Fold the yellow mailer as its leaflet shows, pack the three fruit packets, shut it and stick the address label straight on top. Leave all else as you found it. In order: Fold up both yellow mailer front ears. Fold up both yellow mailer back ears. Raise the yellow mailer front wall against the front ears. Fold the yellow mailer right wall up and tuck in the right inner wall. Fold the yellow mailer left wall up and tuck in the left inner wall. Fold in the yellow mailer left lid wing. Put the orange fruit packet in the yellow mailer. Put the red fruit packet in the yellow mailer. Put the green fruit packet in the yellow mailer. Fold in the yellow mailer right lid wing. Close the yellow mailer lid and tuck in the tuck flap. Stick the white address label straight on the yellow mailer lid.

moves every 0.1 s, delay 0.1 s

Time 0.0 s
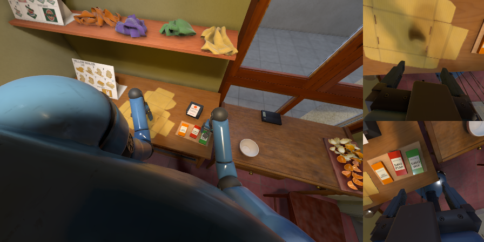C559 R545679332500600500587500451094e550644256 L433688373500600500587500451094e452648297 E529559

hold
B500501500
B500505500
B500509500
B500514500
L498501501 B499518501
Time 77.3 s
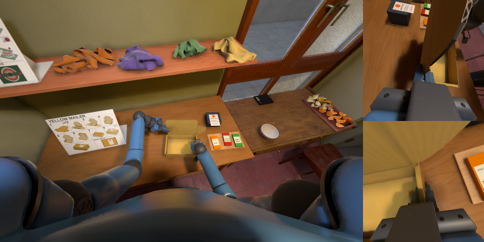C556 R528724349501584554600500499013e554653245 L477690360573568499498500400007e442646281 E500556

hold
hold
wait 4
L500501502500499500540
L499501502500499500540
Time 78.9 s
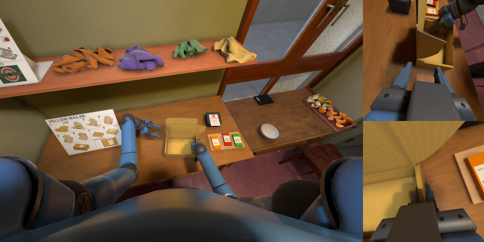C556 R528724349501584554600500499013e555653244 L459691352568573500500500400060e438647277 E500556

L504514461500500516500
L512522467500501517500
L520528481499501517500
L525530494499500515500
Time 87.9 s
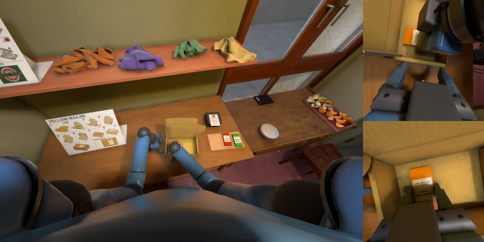C556 R489725341500593538600500500055e541651261 L467711336538593501500501400079e446653256 E500556

hold
hold
R500501500500500500500
hold
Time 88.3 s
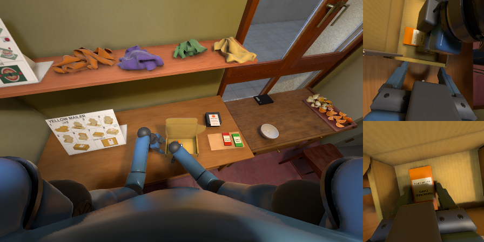C556 R490725341500593537600500500069e541651261 L467711336538593501500501400079e446653256 E500556

hold
R500500501
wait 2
R500474498500500500503
R501448496
R509443496
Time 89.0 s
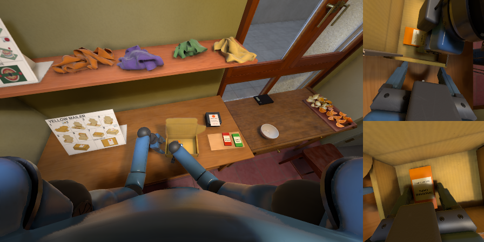C556 R489721341500593538600500500069e542651260 L467711336538592501500501400079e446653255 E500556

R521450499
R538469504
R553488509
R561497511
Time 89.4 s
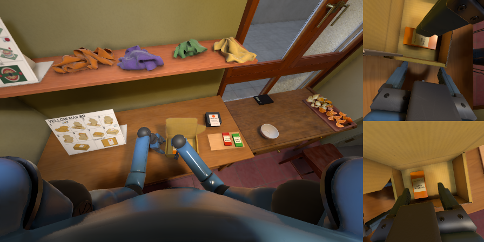C556 R499700340499593538600500501072e547653255 L467711336538592501500501400079e446653256 E500556

R562498511
R561499511500499499500
R560499511
R560499511
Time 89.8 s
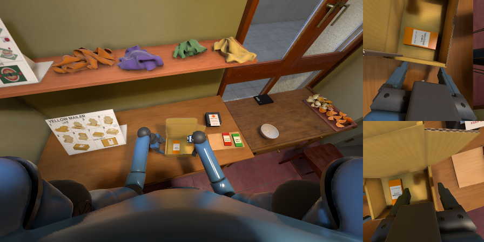C556 R525699345499593537600500501072e553653249 L467711336538593501500501400079e445653256 E500556

R561499511500500500500
R561499511
R561499512
R561499512500499499500
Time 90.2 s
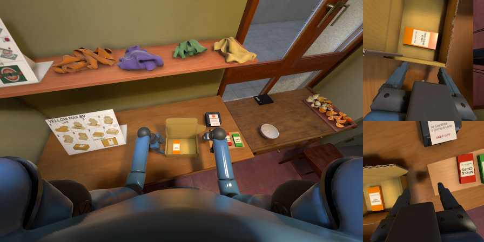C556 R552698350499593537600501502072e554653249 L467711336538592501500501400079e446653256 E500556

R561499511
R560501511
R556506511
R540525508500500499500
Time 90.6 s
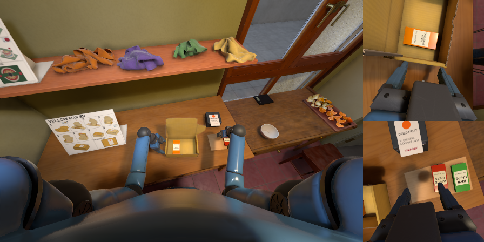C556 R578698354498593537600500503072e557653257 L467711336538592501500501400079e446653256 E500556

R522542505
R508532502
hold
hold
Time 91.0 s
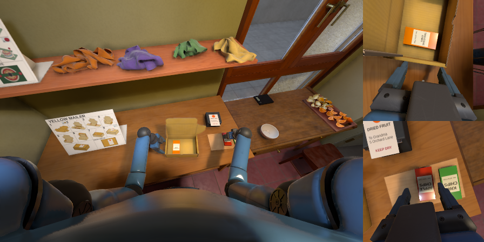C556 R590710357499593537600500503072e560652261 L467711336538593501500501400079e445653255 E500556

R499500500500500500500
R500503501
R503517503500501500500
R504529506500503500500
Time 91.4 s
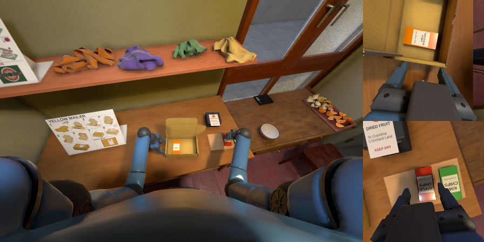C556 R590711357499593538600500503072e560652261 L467711336538593501500501400079e446653256 E500556

R503529506
R501522504
R500511502
hold
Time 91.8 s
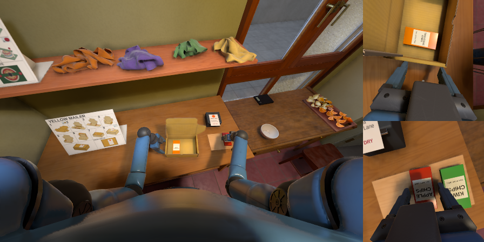C556 R591722359500593538600500501072e561651265 L467711336538593501500501400079e446653255 E500556

hold
hold
R500501500
R500501500500500500497
hold
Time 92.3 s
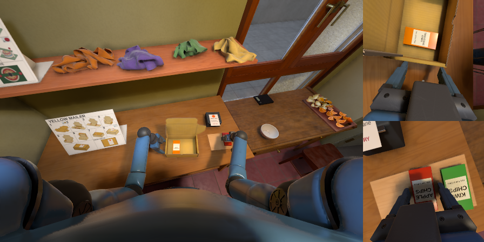C556 R591723359500593538600500501072e561651265 L467711336538593501500501400079e446653256 E500556

hold
R500500501500500500496
hold
R500500500500500500497
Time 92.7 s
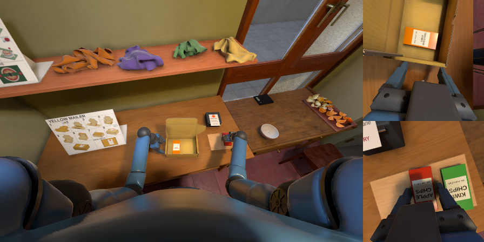C556 R591723359500593538600500501068e561651265 L467711336538593501500501400079e446653256 E500556

R500500500
R500500500500500500497
R500500501
R500500501500500500497
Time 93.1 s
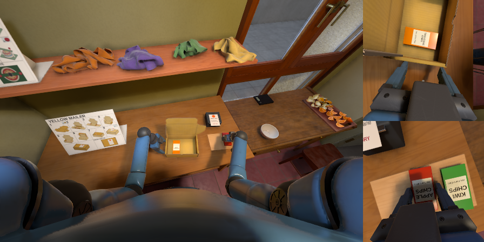C556 R591723359500593538600500501062e561651265 L467711336538593501500501400079e446653256 E500556

hold
R500500500500500500497
hold
R500501501500500500497
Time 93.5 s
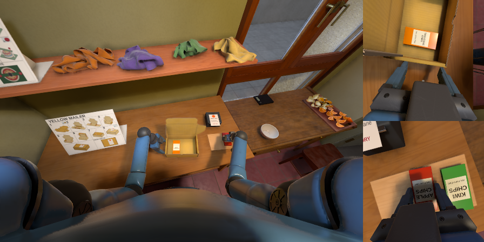C556 R591723359500593538600500501057e561651265 L467711336538593501500501400079e446653256 E500556

hold
hold
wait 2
R500473500
R498447500
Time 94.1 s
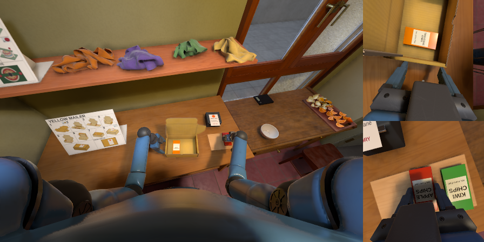C556 R591722359500593538600500501055e561651265 L467711336538593501500501400079e446653256 E500556

R489442498
R475450495
R457470491499500500500
R444489488
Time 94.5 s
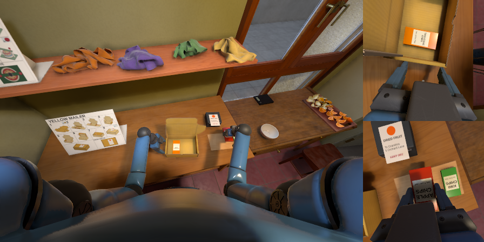C556 R584699357500592538600499501055e559652260 L467711336538593501500501400079e446653256 E500556

R438498487
R437500487
R437500487
R437500486
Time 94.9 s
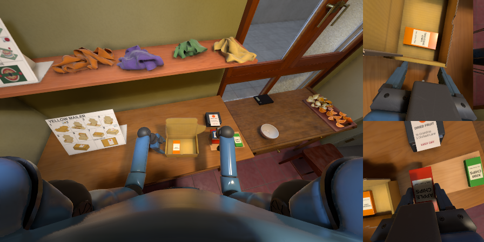C556 R557698351501593537600499500055e554653251 L467711336538593501500501400079e446653256 E500556

R437500486500500501500
R436500487
R437500486
R439503486
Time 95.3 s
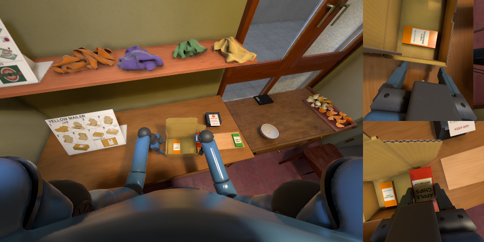C556 R529697344501593538600499500055e553653247 L467711335538593500500500400080e446653255 E500556

R450519489
R463538493
R480553498
R494557501
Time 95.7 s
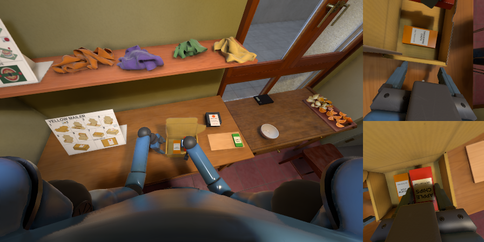C556 R510709340501593538600499500055e552653250 L467711336538593500500500400080e446653256 E500556

R500543501
R501524501
R500510500
hold
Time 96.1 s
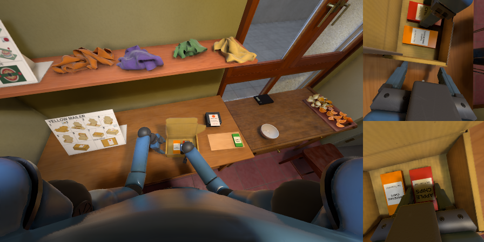C556 R509725341500593538600500500056e550653252 L467711335537593500500500400080e445653255 E500556

hold
hold
R501501500500500500514
hold
hold
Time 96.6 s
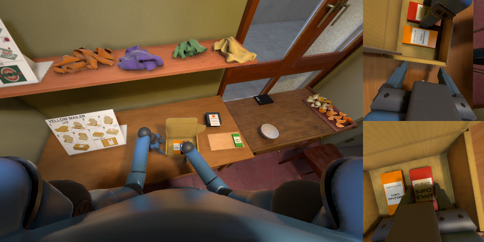C556 R509725341500593538600500500056e550653252 L467711336538593500500500400080e446653256 E500556

hold
hold
hold
R500500500
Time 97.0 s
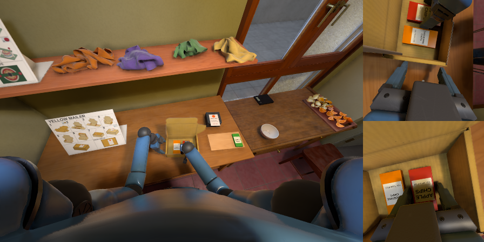C556 R509725341500593538600500500069e550653252 L467711335538593500500500400080e446653256 E500556

hold
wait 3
R500474498500500500506
R501448495
R509442495
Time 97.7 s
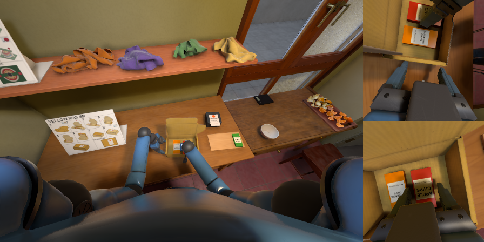C556 R509717340500593538600500500069e550653251 L467711335538593500500500400080e446653255 E500556

R521449498
R539468502
R554487507
R561497509500499500500
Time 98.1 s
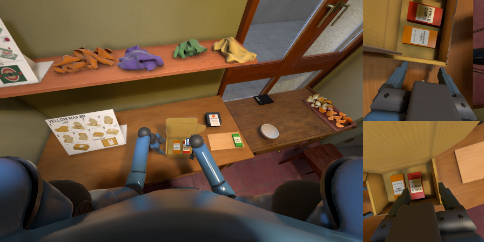C556 R522700340500593538600500501075e554653246 L467711336538593500500500400080e446653256 E500556

R561498509
R561498509500499499500
R561498509
R561499509500499499500
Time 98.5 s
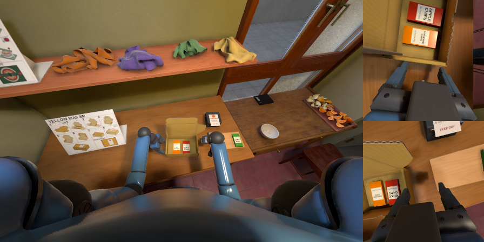C556 R548699344498593538600501502075e554653242 L467711335538593500500500400080e446653256 E500556

R562499509
R562499509500499499500
R562498509
R561498509
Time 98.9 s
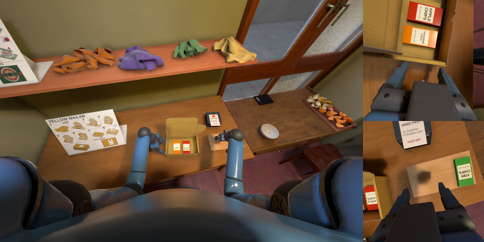C556 R575698348498593538600500504075e554653248 L467711335538593500500500400080e446653256 E500556

R561499509500499500500
R561500509
R558505509500499499500
R540525506
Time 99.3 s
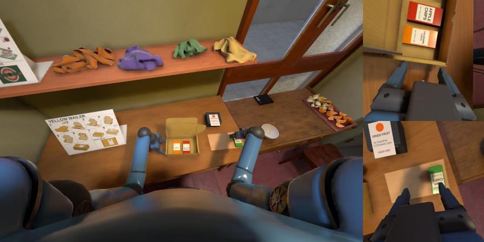C556 R602698352497593538600501506075e561652260 L467711335538593500500500400080e446653256 E500556

R521542504500499499500
R508531501
hold
hold
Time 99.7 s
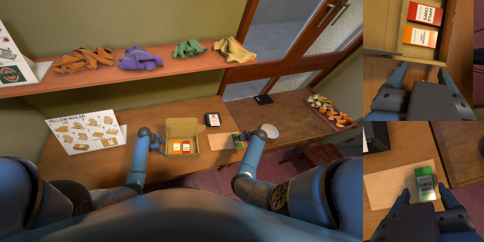C556 R610711354497593538600500507075e567650266 L467711335537593500500500400080e445653255 E500556

hold
hold
hold
R502516504
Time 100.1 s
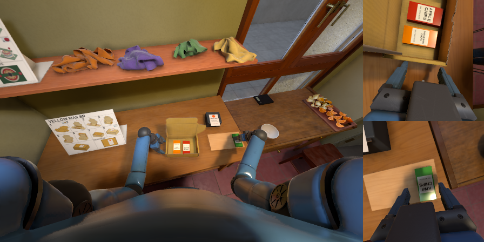C556 R610711354498593538600500507075e567650266 L467711335538593500500500400080e446653256 E500556

R503530507500501500500
R502529506
R501521503
R500511501
